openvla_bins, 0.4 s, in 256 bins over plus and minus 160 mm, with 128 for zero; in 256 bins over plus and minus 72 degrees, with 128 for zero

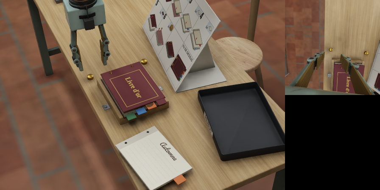R -177 -121 1663, 4 73 68, 95 -25 21, 73. Camera 1130, -5 -73 -68

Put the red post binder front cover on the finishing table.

177 135 85 128 125 125 206
